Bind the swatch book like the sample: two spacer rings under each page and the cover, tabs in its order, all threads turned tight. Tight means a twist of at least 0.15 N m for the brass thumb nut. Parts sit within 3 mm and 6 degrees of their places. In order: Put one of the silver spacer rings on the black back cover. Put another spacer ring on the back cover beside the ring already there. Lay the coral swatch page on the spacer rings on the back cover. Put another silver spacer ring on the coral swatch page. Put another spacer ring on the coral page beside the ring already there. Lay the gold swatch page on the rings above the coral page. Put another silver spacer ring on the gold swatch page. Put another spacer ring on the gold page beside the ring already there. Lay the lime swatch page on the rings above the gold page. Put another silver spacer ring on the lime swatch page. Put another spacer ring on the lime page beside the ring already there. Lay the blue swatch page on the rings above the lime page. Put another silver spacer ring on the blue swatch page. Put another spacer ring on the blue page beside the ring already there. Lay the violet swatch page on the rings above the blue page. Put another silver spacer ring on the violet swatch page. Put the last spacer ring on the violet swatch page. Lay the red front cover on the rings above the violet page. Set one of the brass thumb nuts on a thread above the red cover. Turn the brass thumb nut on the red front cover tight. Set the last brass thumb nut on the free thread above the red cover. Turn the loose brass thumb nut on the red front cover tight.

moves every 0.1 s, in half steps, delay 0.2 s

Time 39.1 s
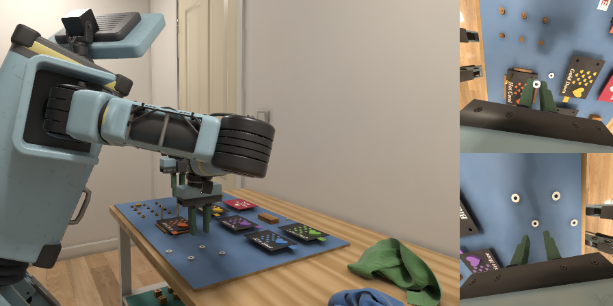C506 R482581458500600500415500447028e505514384 L458565514500600500587500550014e415509577

R501510498 L503508495498498499500
R500504500
R500502500
hold
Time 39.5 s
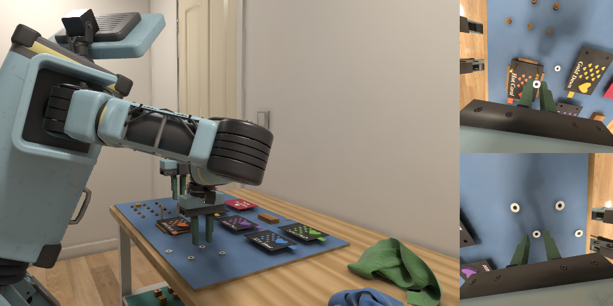C506 R483585456500600500415500447028e505515384 L459567510500600500585500552014e416510575

hold
hold
R500510500 L496508507
R501518498501500498493 L492516512
R501514498 L494516508
